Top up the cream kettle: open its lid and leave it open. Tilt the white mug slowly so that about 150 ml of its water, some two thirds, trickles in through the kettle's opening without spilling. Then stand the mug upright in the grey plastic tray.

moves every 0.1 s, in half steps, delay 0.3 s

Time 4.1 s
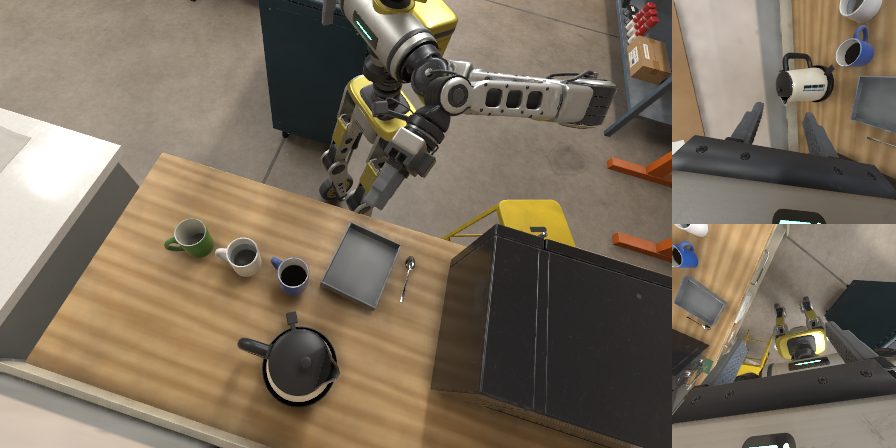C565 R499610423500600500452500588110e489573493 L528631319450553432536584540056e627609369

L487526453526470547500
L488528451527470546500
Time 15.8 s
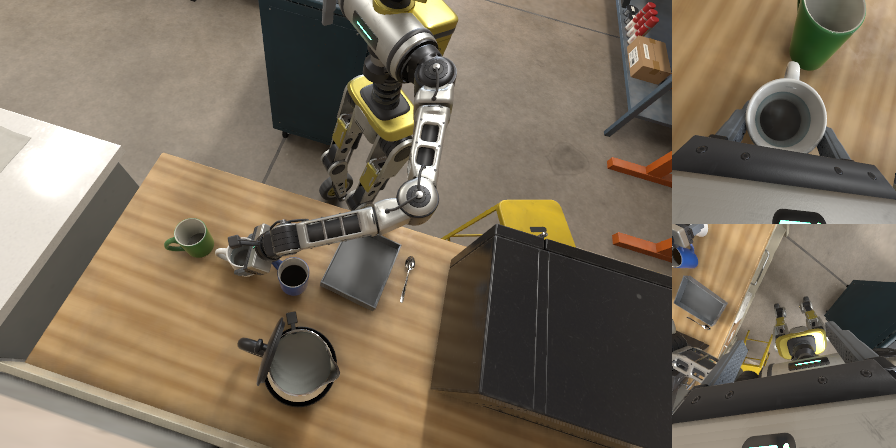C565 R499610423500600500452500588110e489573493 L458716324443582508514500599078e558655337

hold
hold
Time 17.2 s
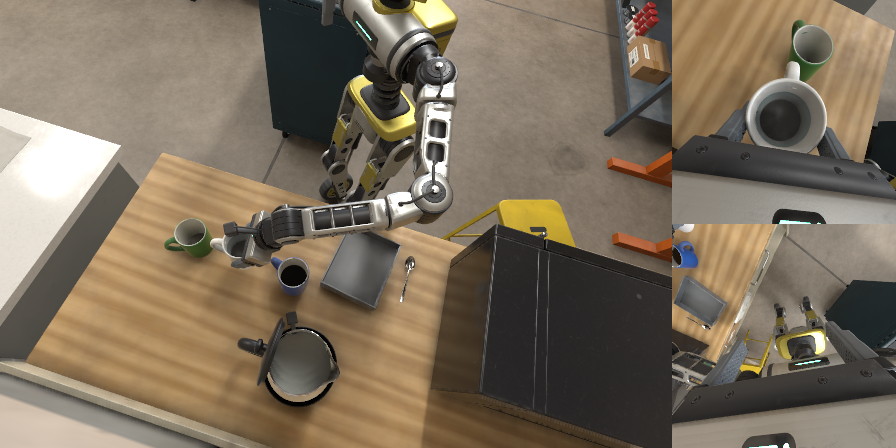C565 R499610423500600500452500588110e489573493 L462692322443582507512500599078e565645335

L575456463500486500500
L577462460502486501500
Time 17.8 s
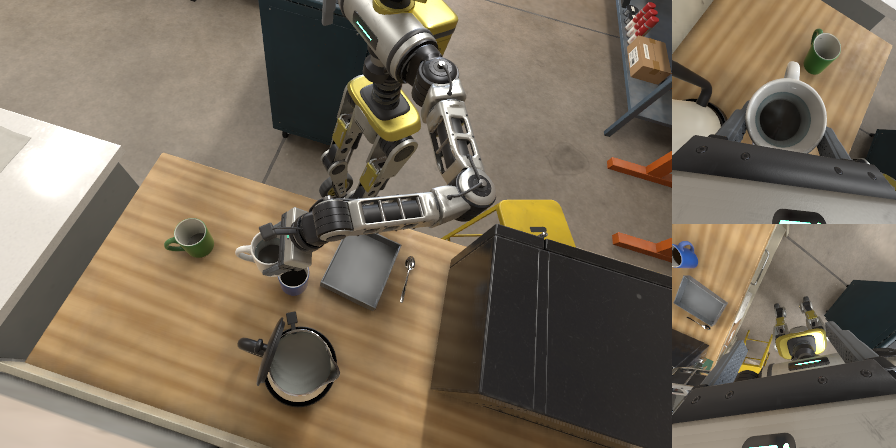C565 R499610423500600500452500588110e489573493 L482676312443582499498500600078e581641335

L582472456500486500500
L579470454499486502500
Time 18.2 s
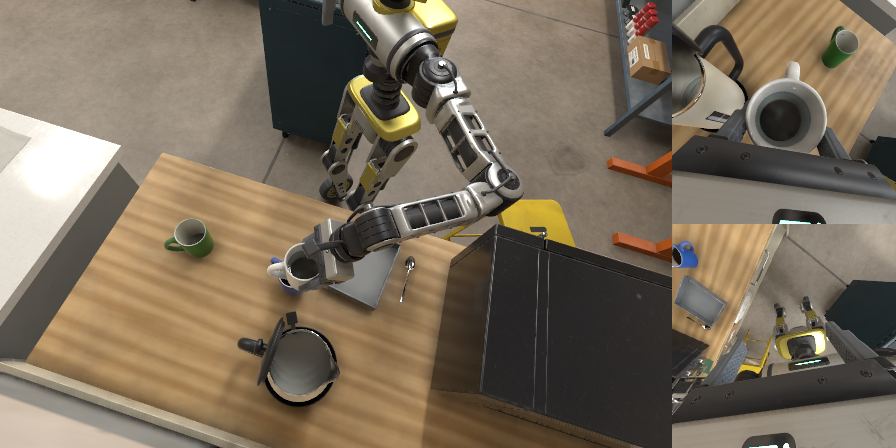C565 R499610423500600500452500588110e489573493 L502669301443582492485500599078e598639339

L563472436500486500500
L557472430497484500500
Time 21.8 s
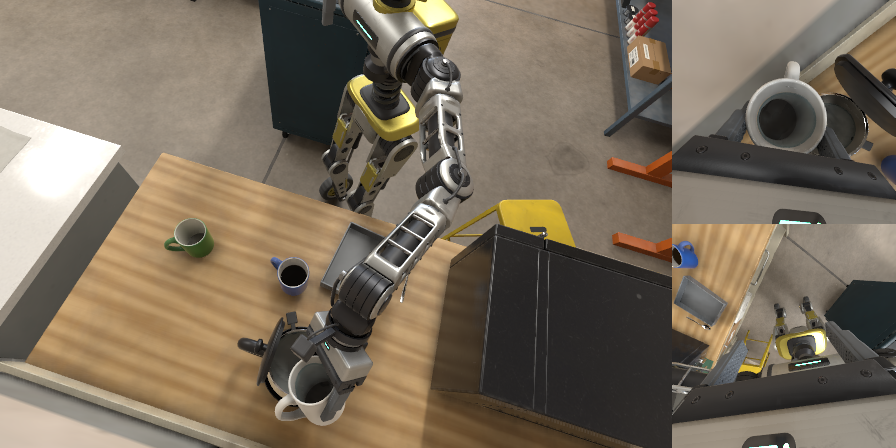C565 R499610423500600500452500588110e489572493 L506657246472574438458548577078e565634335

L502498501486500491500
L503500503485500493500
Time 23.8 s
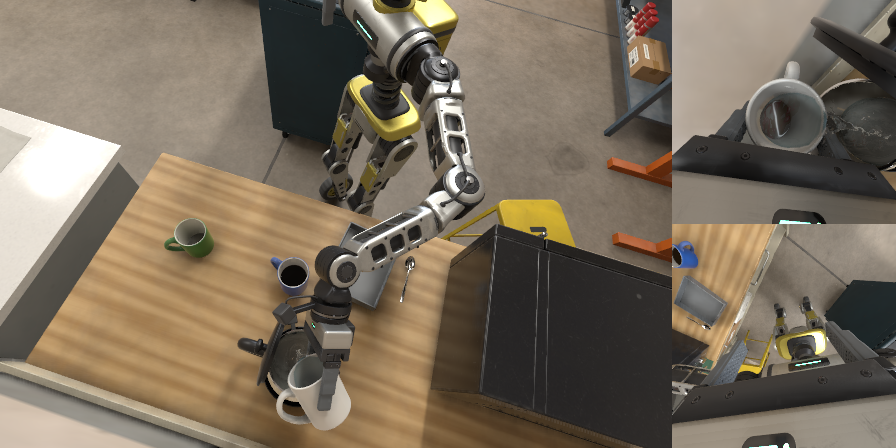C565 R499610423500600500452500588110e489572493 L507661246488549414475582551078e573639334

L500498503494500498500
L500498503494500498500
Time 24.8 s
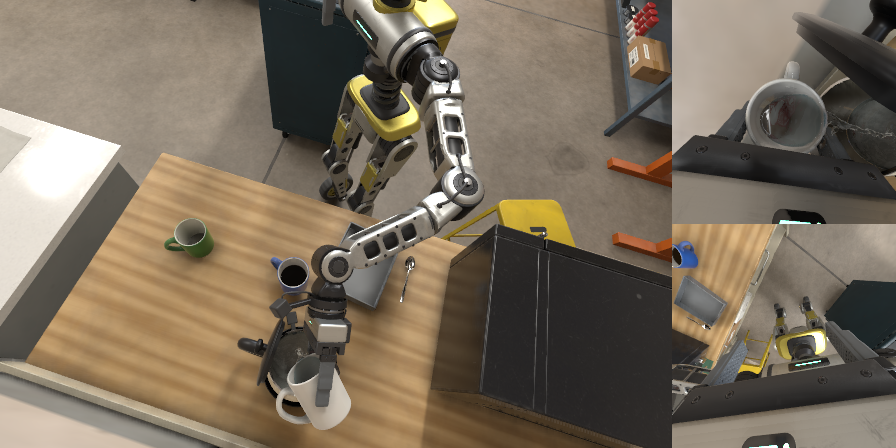C565 R499610423500600500452500588110e489572493 L507661246491542410480588543078e573640334

L500496503493500496500
L499498504493500496500
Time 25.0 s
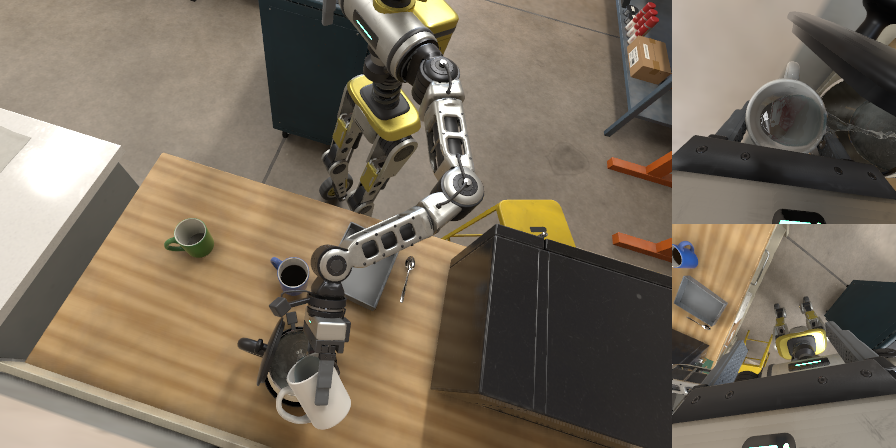C565 R499610423500600500452500588110e489572493 L506661247492539408482590540078e573640334

L500498503494500498500
L499498502494500498500
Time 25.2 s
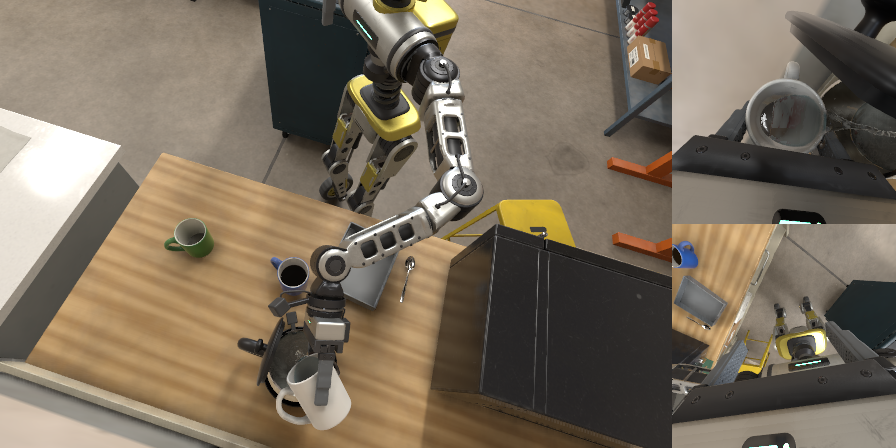C565 R499610423500600500452500588110e489572493 L507661246492538408483591539078e573640334

L500498500494500495500
L500498503494500495500
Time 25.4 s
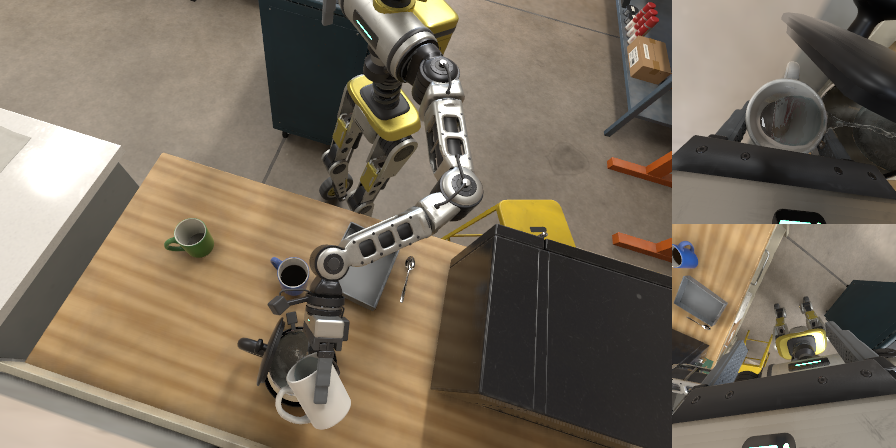C565 R499610423500600500452500588110e489572493 L506661247493536407484592537078e573641334

L500498503494500498500
L500498503494500498500
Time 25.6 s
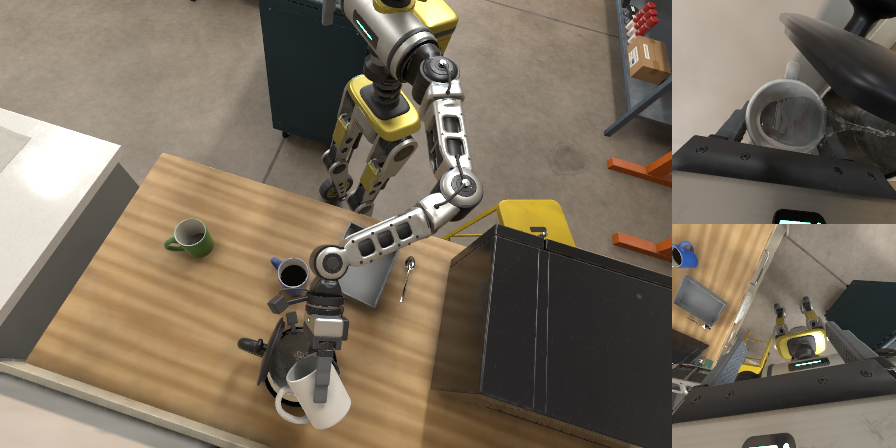C565 R499610423500600500452500588110e489572493 L506661247493534406485593535078e573641334

L499496502494500495500
L499496502495500496500
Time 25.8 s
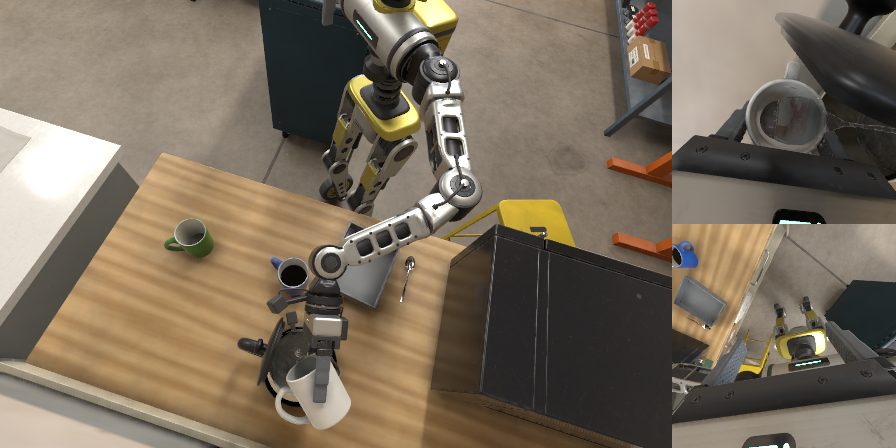C565 R499610423500600500452500588110e489572493 L506661247494532406487594533078e573641334

L499496502494500498500
L500496503493500496500
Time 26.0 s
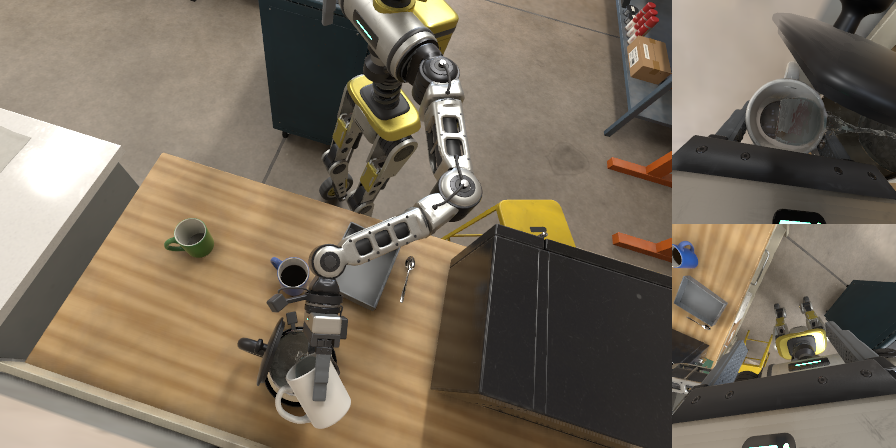C565 R499610423500600500452500588110e489572493 L506661247494530405488594531078e573641334

L500496503493500496500
L499496502494500498500
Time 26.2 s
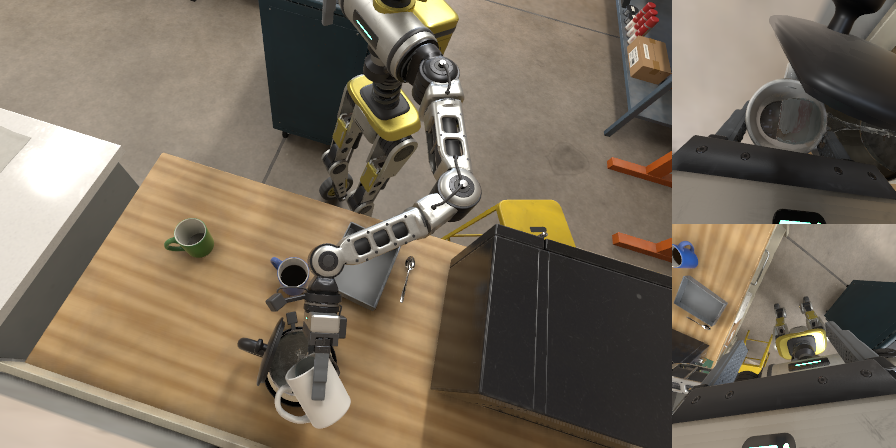C565 R499610423500600500452500588110e489572493 L506661247494529405489595530078e573641334

L499496502495500496500
Re500502500 Le496482499
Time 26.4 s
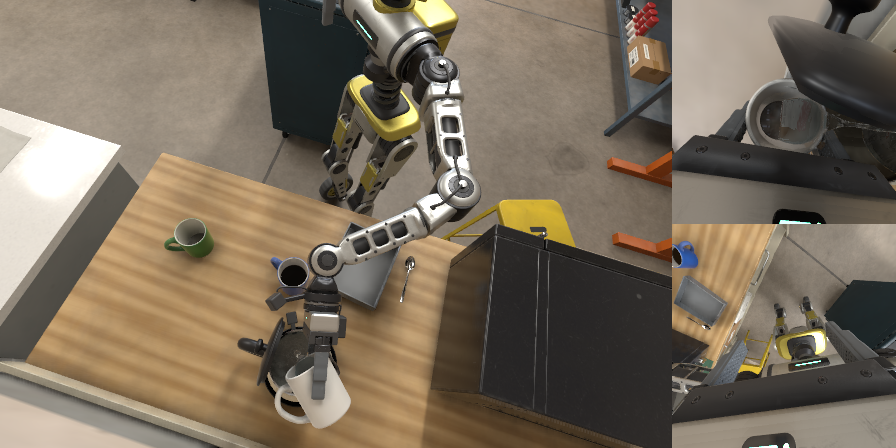C565 R499610423500600500452500588110e489572493 L506661247495527404490596528078e573641334

L503498500503500503500
L501498498509500508500
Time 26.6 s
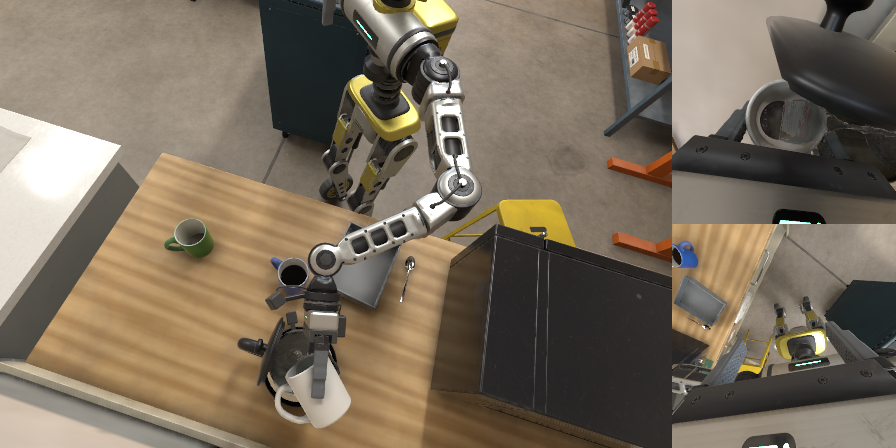C565 R499610423500600500452500588110e489572493 L506661247495525403491596526078e572640334

L503500497518500512500
L504498495523500516500
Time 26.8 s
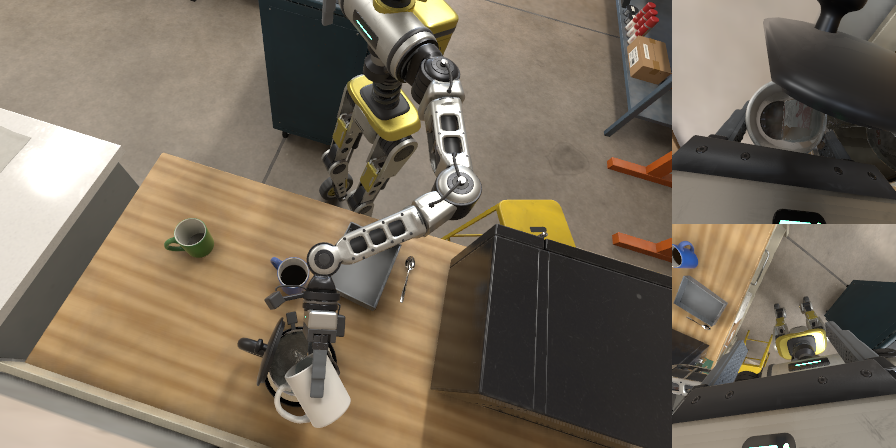C565 R499610423500600500452500588110e489572493 L506661247495525403492597525078e572638334

L505494497524500518500
L503492500526500519500
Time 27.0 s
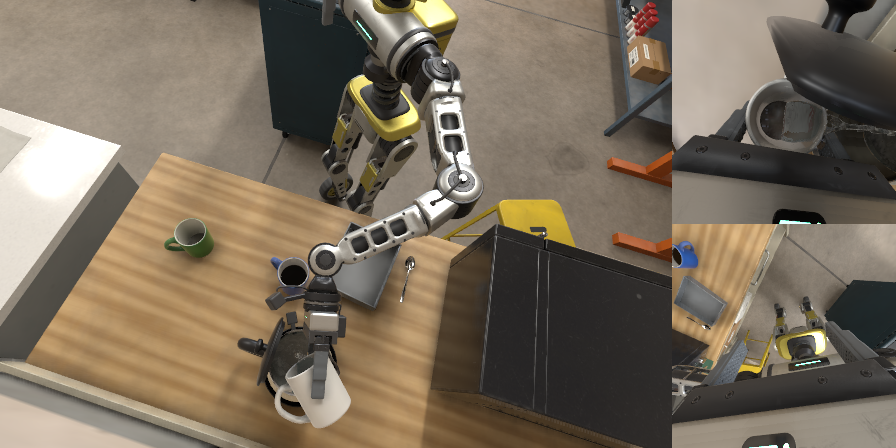C565 R499610423500600500452500588110e489572493 L506661247495528404490595529078e572637334

L501490498527500517500
L501486498527500517500
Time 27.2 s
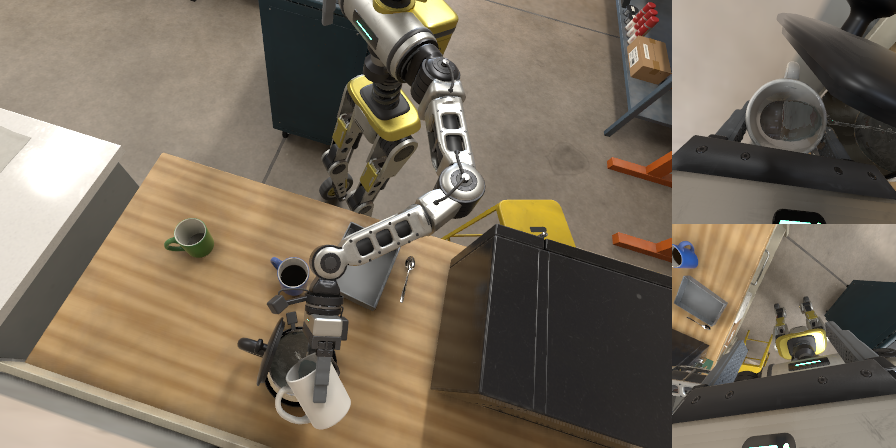C565 R499610423500600500452500588110e489572493 L507661247493537407484591537078e573637334

L500482500526500519500
L499482502524500518500
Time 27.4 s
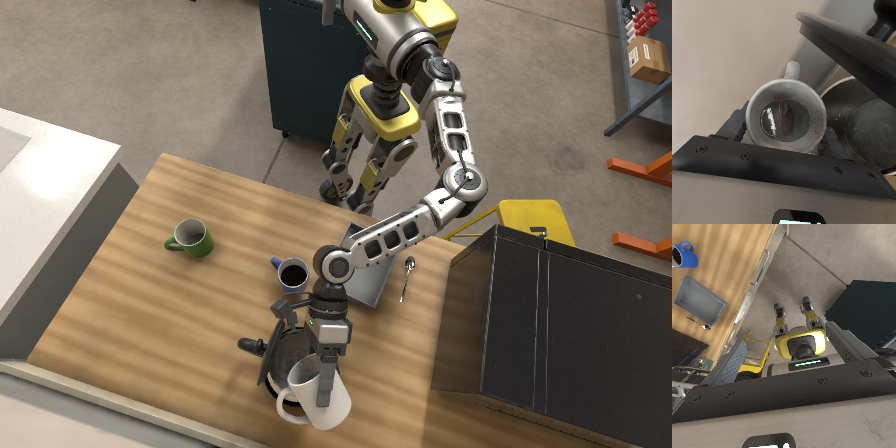C565 R499610423500600500452500588110e489572493 L507661246489548413476584549078e573635334

L499484502524500518500
L499486502524500518500
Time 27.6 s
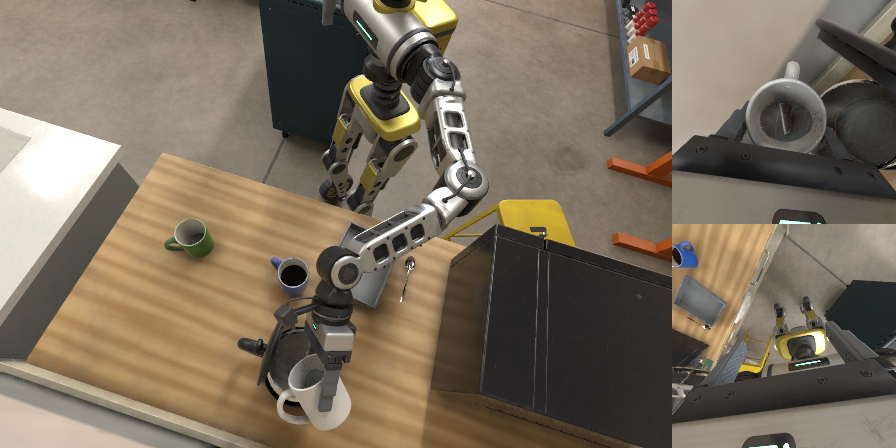C565 R499610423500600500452500588110e489572493 L507660246486554417472578556078e573635334

L497490503523500516500
L499494504520500514500
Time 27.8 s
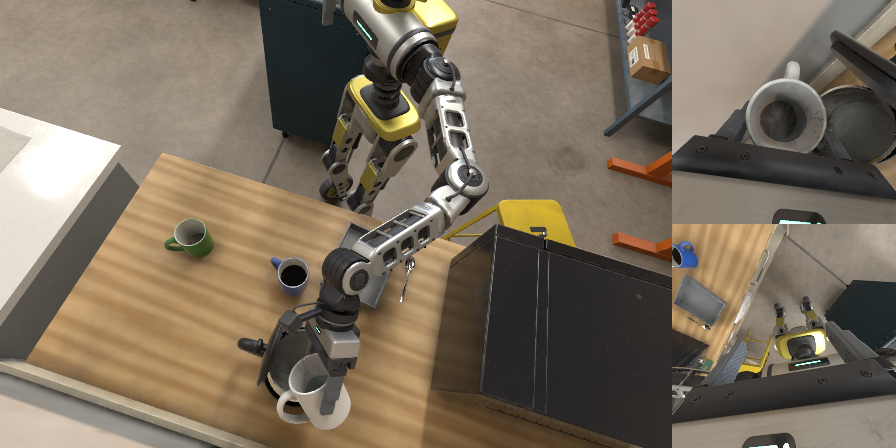C565 R499610423500600500452500588110e489572493 L507658246481563424466568565078e571633335

L499498504517500511500
L499500502514500509500
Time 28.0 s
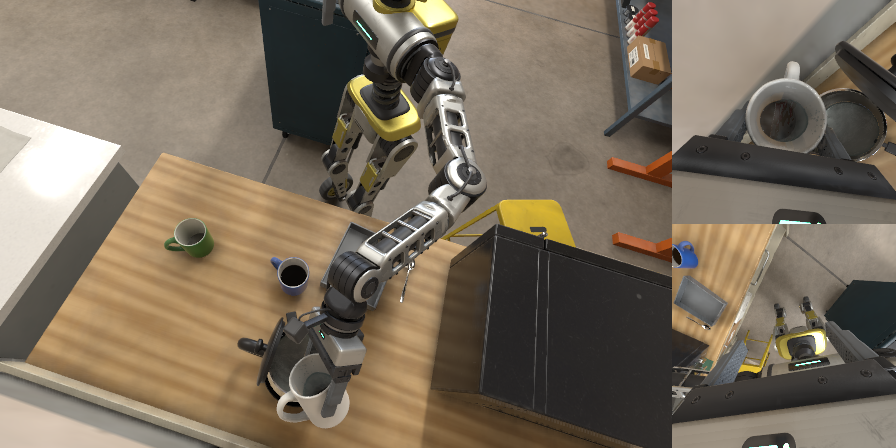C565 R499610423500600500452500588110e489572493 L507657246478567429462561570078e570633335

hold
L500498503502500501500
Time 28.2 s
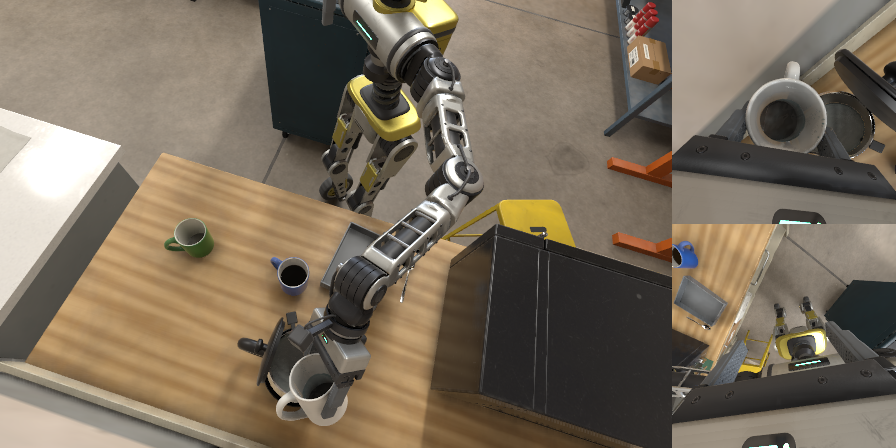C565 R499610423500600500452500588110e489572493 L507656247473572436459551575078e568632335

hold
hold
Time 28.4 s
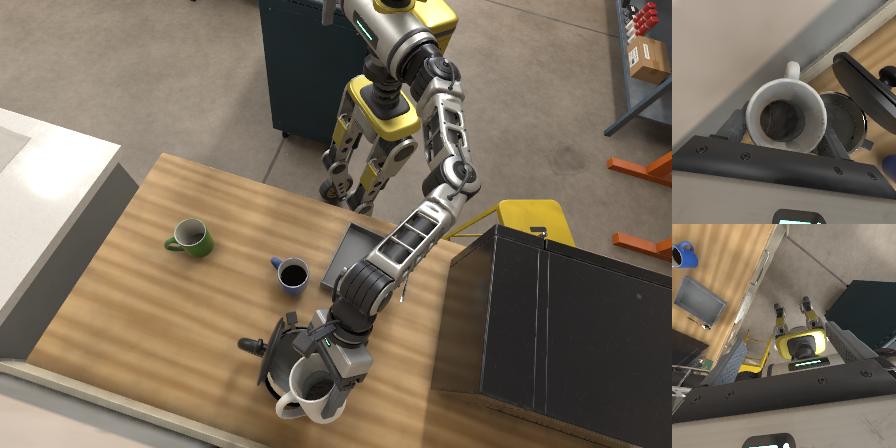C565 R499610423500600500452500588110e489572493 L507657247471575440457546578078e566631335

hold
L511496506
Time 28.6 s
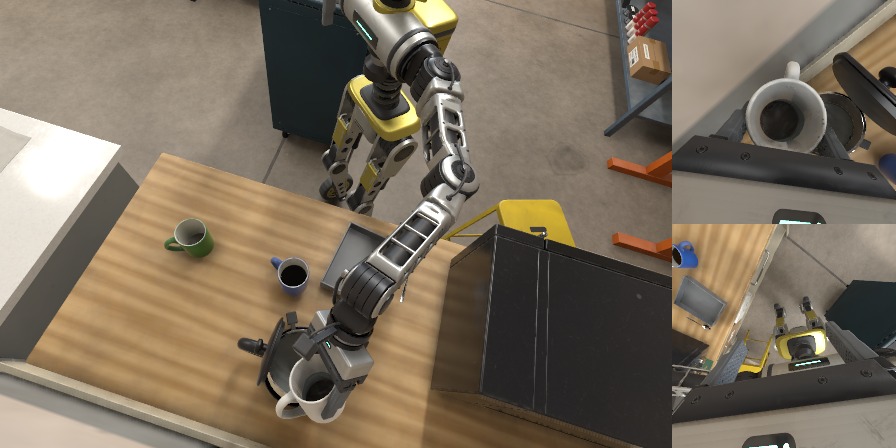C565 R499610423500600500452500588110e489572493 L506657247471575440457546578078e567631335

L525494513502500501500
L541492523506500505500
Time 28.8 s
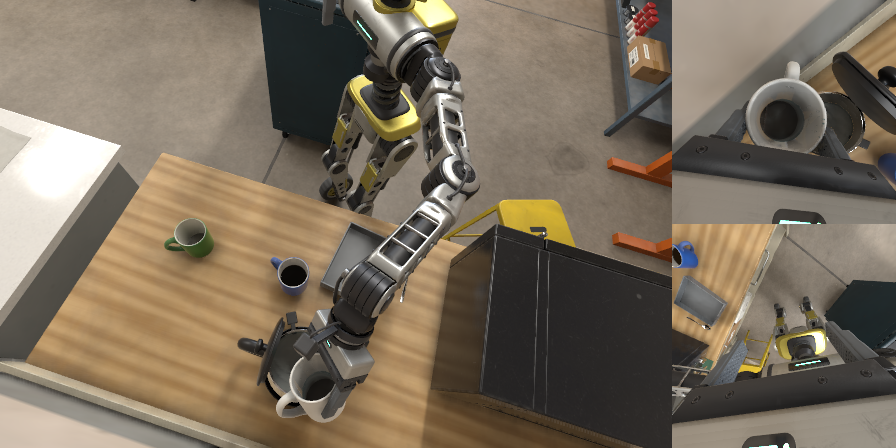C565 R499610423500600500452500588110e489572493 L506657247471575440457546578078e567631335

L549494532512500510500
L551502545518500512500
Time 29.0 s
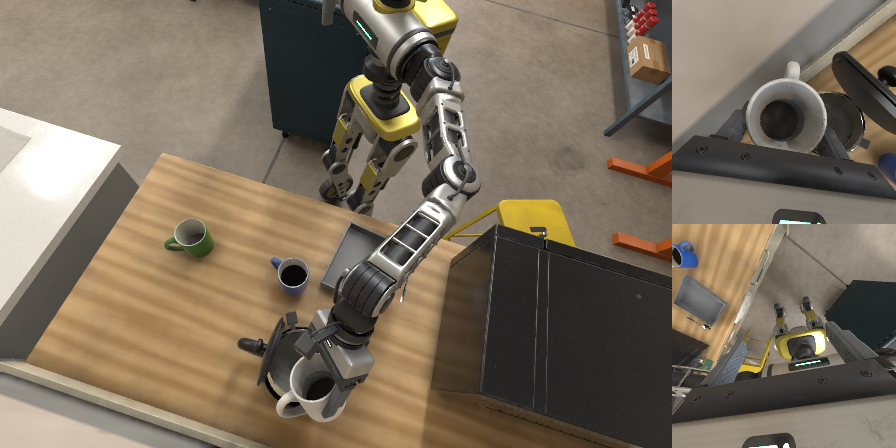C565 R499610423500600500452500588110e489572493 L507657247471575440457546578078e568632335

L551510558524502515500
L546516567527504517500
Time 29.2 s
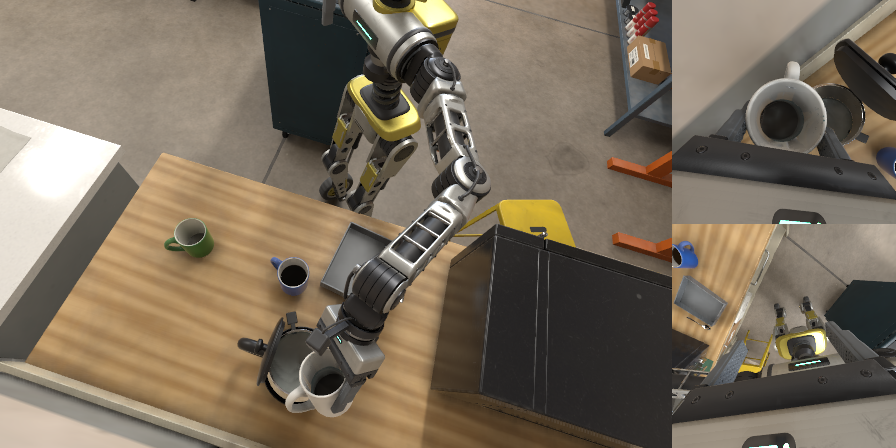C565 R499610423500600500452500588110e489572493 L511656250470575442456543579078e574632335

L542522568527504517500
L535528570527502517500
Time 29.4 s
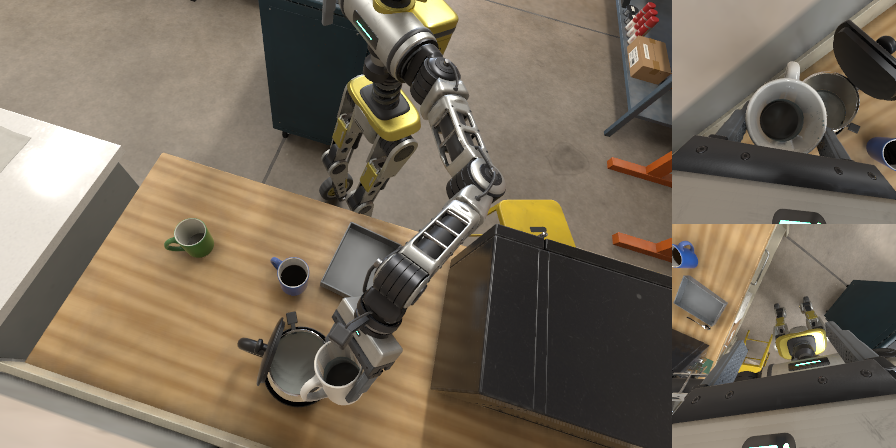C565 R499610423500600500452500588110e489572493 L517656254466578447454536581078e582633335

L533532574529502516500
L528534580521504512500
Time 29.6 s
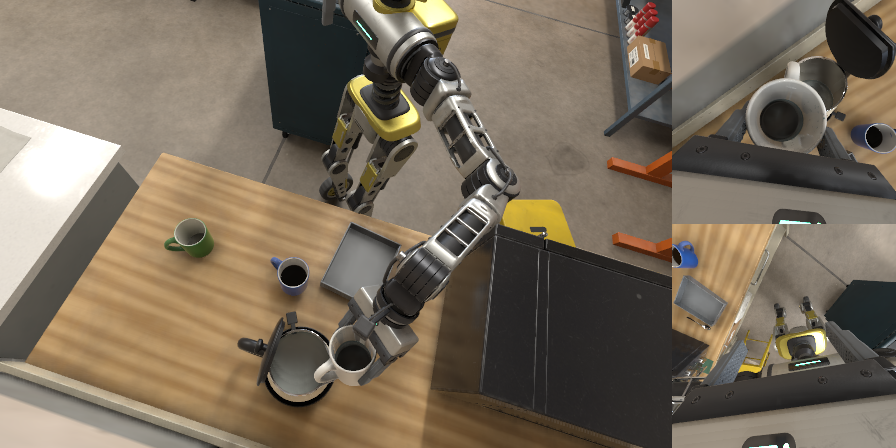C565 R499610423500600500452500588110e489572493 L523659263459581458453521586078e595636338

L525536586511504506500e570518537
Re503506500 L524536587506504502500e565522541
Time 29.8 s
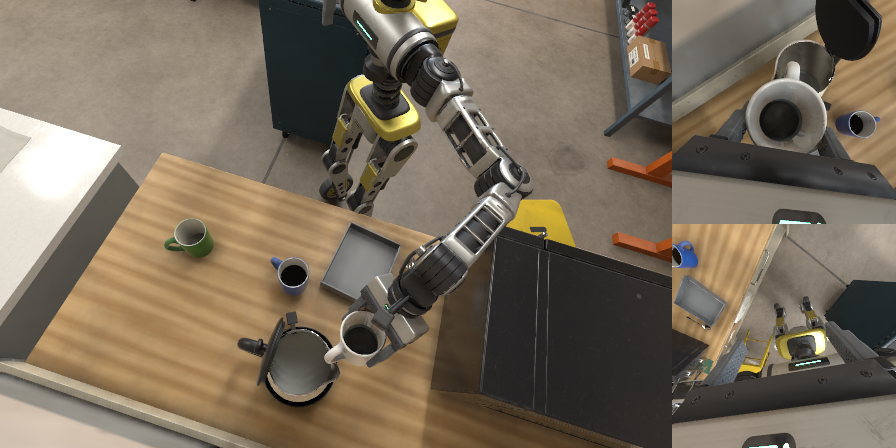C565 R499610423500600500452500588110e489572493 L527662271453582466453509588078e602638341

L523536586
L520534586502504501500
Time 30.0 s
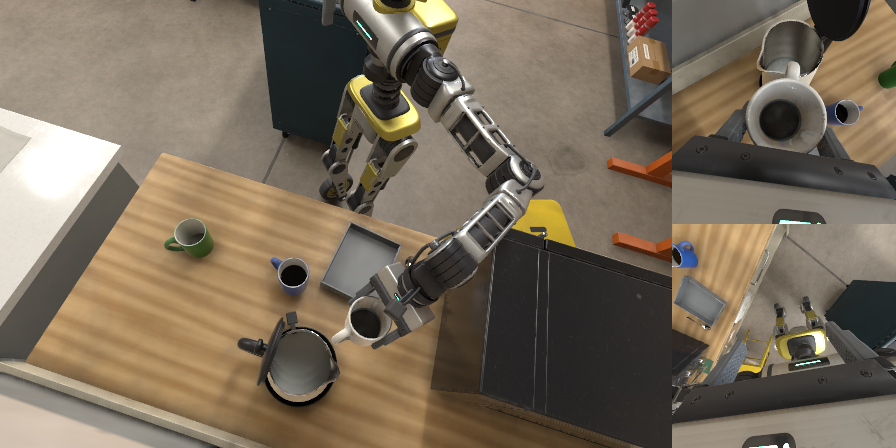C565 R499610423500600500452500588110e489572493 L529665277450582471454503589078e606638343

L521536587500504500500
L523538586500504500500e550510549
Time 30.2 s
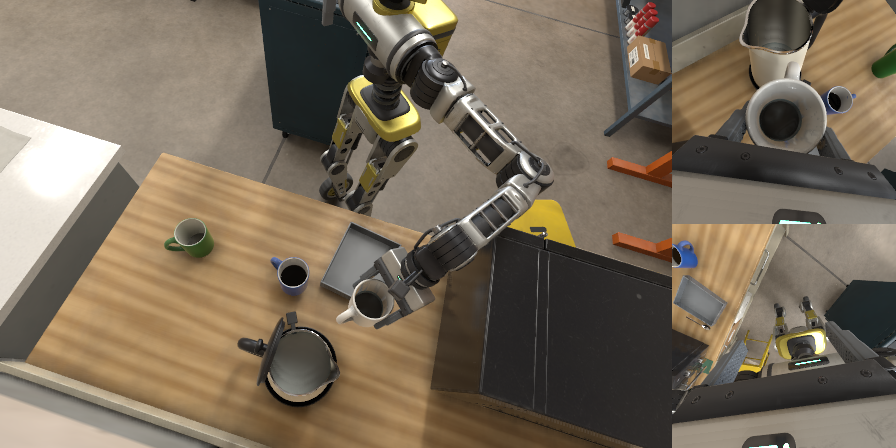C565 R499610423500600500452500588110e489573492 L533670289449582474455501589078e617641350

L521542582e542516547
L517544576e536512545
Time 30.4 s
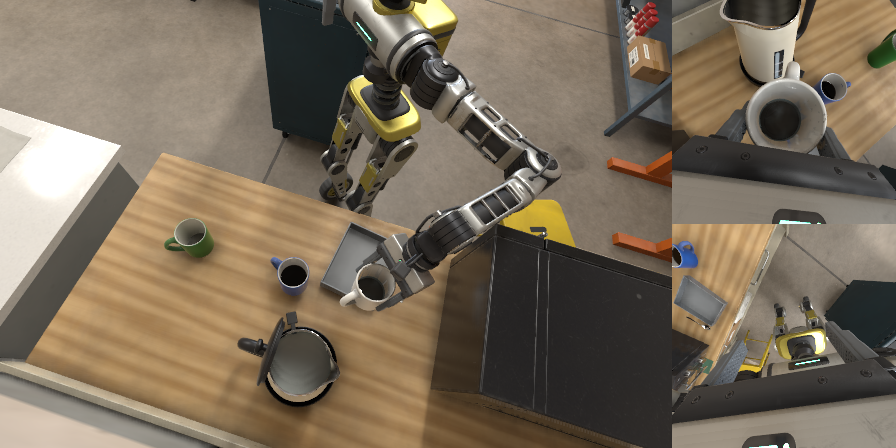C565 R499610423500600500452500588110e489573492 L534674296449582474456500590078e620642352

L515544570500504500500
L515548557
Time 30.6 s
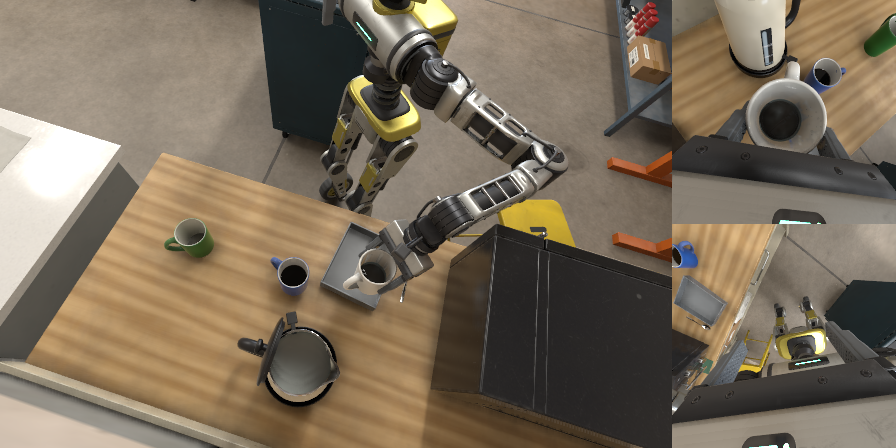C565 R499610423500600500452500588110e489573492 L537678306448582474457501590078e626643358

L513548541
L507544524
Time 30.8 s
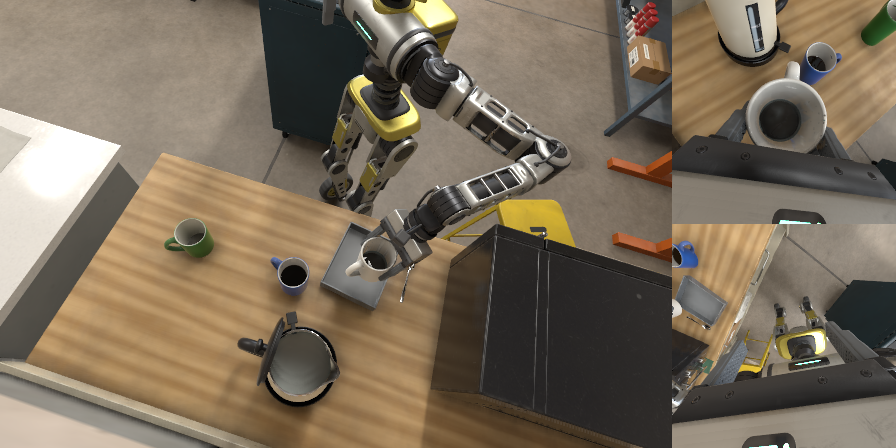C565 R499609423500600500452500588110e489572493 L538683314448582475457501590078e630644363

L503540513
L501530506
